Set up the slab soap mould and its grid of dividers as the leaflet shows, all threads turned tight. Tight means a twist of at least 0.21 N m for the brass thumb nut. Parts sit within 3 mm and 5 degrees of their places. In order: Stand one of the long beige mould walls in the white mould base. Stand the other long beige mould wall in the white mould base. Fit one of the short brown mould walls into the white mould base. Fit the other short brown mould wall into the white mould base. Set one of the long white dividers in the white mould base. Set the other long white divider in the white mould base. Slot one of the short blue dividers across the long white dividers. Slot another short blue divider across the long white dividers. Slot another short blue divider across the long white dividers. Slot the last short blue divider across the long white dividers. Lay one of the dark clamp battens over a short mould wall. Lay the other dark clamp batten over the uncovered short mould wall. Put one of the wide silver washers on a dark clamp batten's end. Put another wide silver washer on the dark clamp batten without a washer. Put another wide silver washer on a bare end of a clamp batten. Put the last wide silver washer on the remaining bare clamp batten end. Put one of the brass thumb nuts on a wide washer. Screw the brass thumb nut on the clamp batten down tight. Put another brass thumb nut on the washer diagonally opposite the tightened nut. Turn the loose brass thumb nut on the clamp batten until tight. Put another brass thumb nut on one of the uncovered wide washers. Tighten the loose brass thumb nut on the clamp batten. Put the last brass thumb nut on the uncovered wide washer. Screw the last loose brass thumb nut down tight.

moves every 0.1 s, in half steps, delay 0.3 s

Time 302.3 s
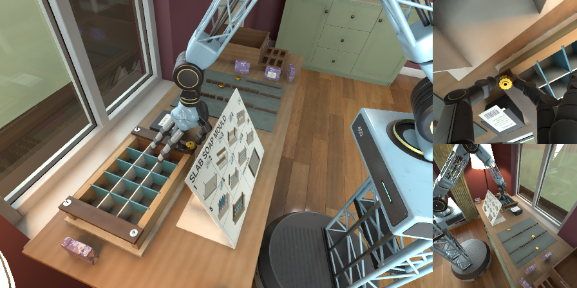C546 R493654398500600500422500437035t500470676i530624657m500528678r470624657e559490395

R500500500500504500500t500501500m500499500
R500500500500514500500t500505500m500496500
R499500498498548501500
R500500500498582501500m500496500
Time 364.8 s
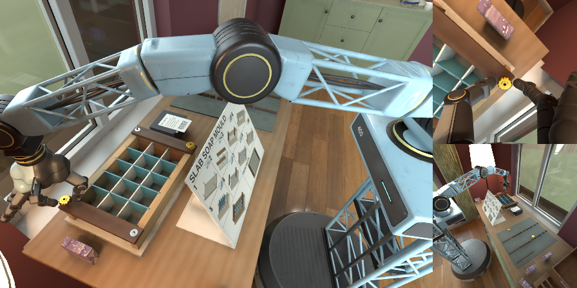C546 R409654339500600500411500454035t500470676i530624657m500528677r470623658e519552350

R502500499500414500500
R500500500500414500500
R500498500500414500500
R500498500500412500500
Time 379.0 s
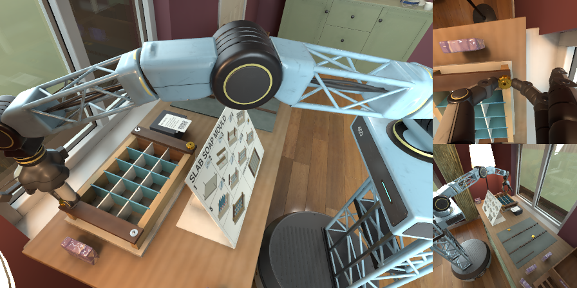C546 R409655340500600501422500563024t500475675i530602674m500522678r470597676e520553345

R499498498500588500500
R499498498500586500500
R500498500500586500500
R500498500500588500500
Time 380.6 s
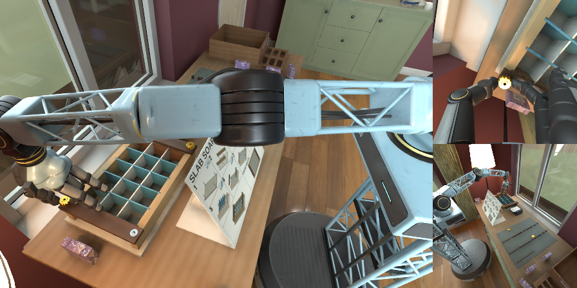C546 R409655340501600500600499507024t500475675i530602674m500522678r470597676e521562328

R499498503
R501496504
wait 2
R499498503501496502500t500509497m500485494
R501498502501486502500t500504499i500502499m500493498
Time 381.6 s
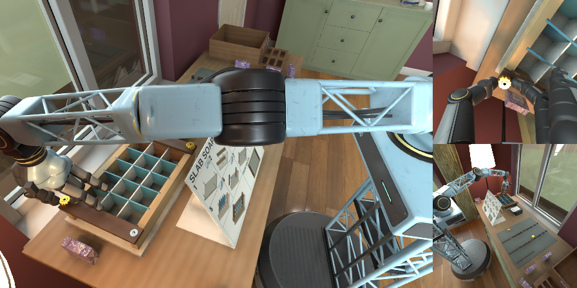C546 R409655340500600500598500521025t500474676i530603674m500522678r470597676e521560329

R501498497500406500500t500499500i500504498m500504500r500505497e497476546
R502498499500408500500t500497499i500503499m500505500
R502498499500412500500t500496500i500501500m500504500
R502502499500414500500t500497500i500501499
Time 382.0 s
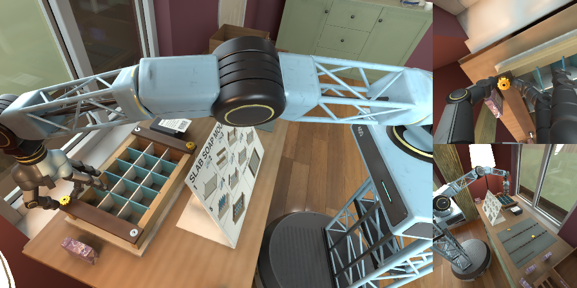C546 R409655340500600500563500577029t500472676i530603673m500524678r470597675e520555338

R500500500500414500500t500499500i500506496r500507496
R501498502500414500500t500501500i500511492r500514491
R500498500500412500500i500511492r500517488
R500500500500412500500r500514490
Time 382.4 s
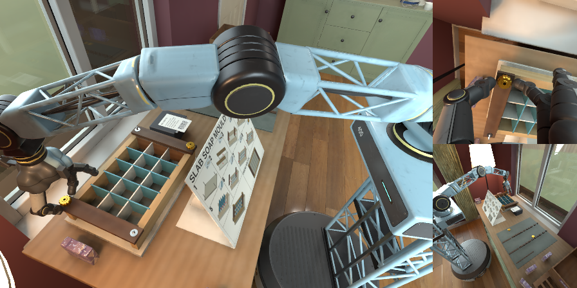C546 R409655340500600500504500600036t500469676i530606671m500528678r470603672e520553341

R500500500500414500500i500506495r500510493
R501500502500414500500i500512490r500506495
R500498500500414500500
R500498500500412500500r500502498
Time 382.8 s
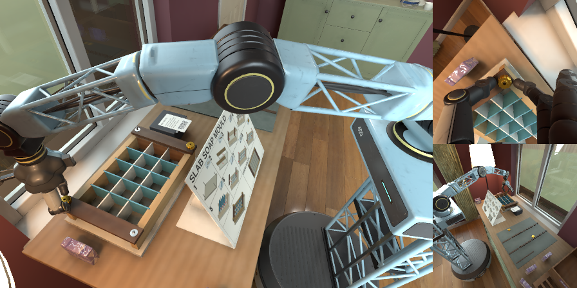C546 R409655340500600500444500583035t500470676i530613667m500528678r470621660e520552344

R502500499500412500500
R503500501502414499500i500503497
R500500500502412499500
R500500500500410500500
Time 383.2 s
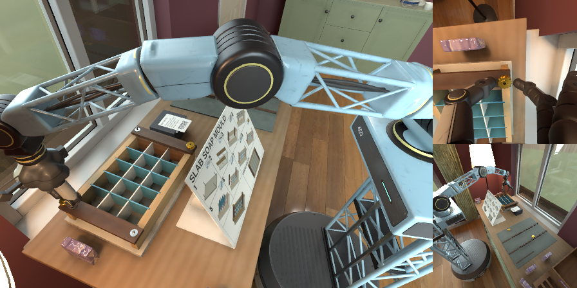C546 R409655340500600500406500533035t500470676i530623659m500528678r470624657e520552347

R500500500500410500500i500503497
R501498502500410500500
R500500500500410500500i500504496
R500500500500412500500
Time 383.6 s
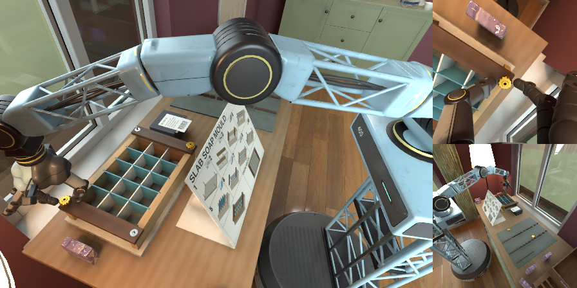C546 R409655340500600500405500469035t500470676i530622660m500528678r470625657e520551349

R500500500502412499500
R500500500502412499500
R500500500500414500500
R501498502500414500500i500503497
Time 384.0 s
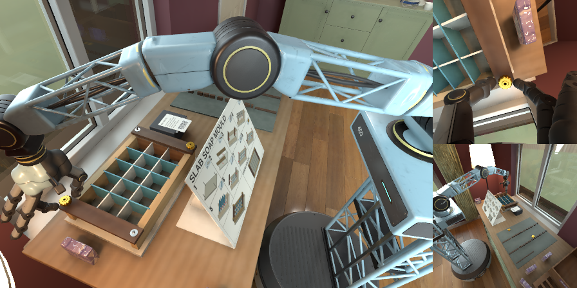C546 R409654340500600500443500418035t500470676i530622659m500528678r470625657e519552352

R500498500500414500500
R500500500500414500500i500504496
R500500500500414500500
R501498502500412500500
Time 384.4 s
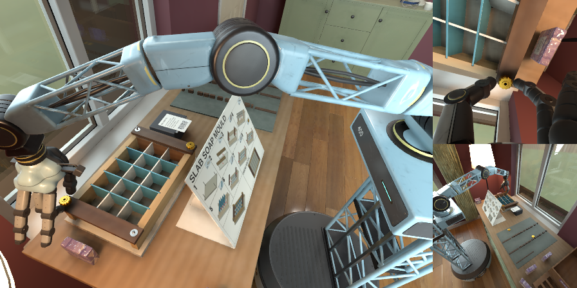C546 R409654340500600500503500400035t500470676i530622660m500528678r470625657e519552355

R500500500500412500500
R500500500502414499500
R500500500502414499500e500512517
R502500499500412500500e495518535
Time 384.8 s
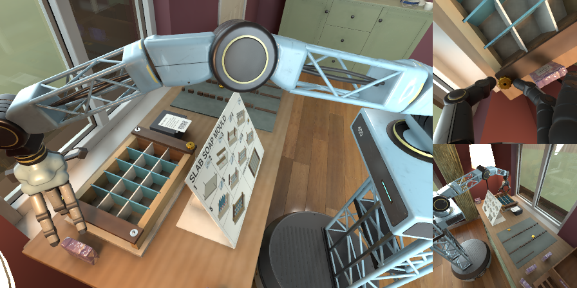C546 R409654340500600500562500422035t500470676i530622660m500528678r470625657e519553358

R501502502500410500500e497522546
R499500503500410500500e498530547
R500498500500438500500
R500502500500474500500
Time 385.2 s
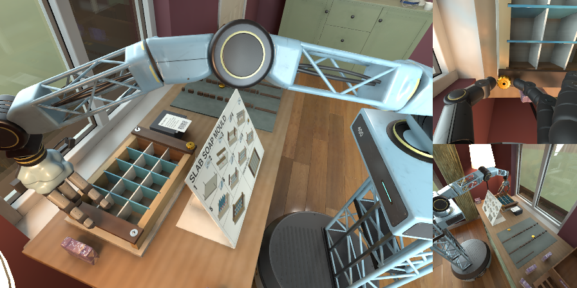C546 R409655340500600500597500475035t500470676i530622660m500528678r470625657e518556364

hold
R501500497
hold
hold
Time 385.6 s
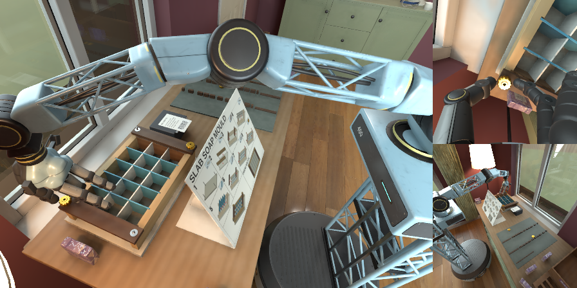C546 R409655340500600500600500503035t500470676i530622660m500528678r470625657e518559367

hold
R502500499
hold
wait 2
R500500500500502500500t500502500i500503497m500497500
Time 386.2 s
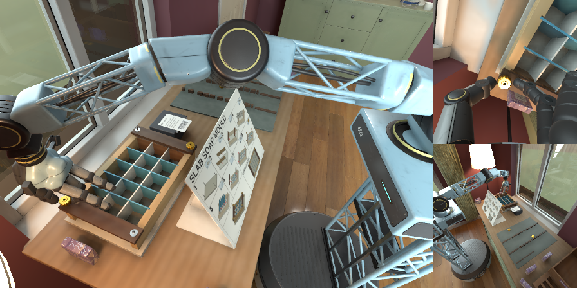C546 R409655340500600500600500503035t500470676i530622660m500528678r470625657e518559367

R500500500500512500500t500504500m500495500
R500500500500544500500m500495500e503488486
R500500500500576500500t500504500m500495500e503478469
R500498500500590500500t500499500m500495500e503474454
R500498500500590500500t500499500m500499500e505478458
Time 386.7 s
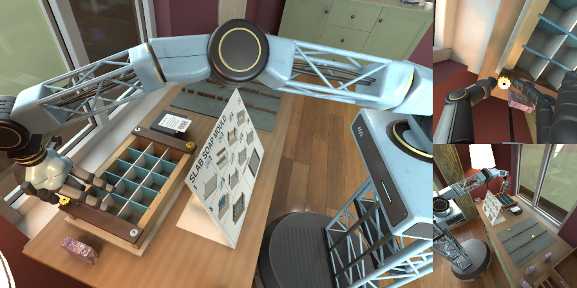C546 R409655340500600500599500489029t500472676i530621661m500524678r470625657e518558366

R500498500500588500500t500505499i500503497m500494498r500498502
R501500502500586500500t500510497i500499501m500487495r500493506
R501502502500586500500t500512496i500495504m500482493r500493506
R500500500500586500500i500493505r500492506
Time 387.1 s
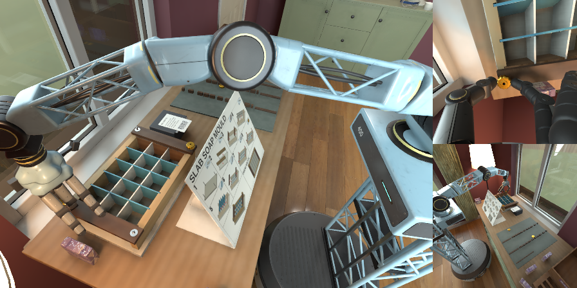C546 R409655339500600500572500431027t500472676i530620661m500522678r470624657e519554358

R500500500500588500500t500511497i500492506r500492506
R501500502500588500500i500492505m500483494r500492506
R501498502500586500500i500492505r500492505
R501498502500586500500i500493504r500492505
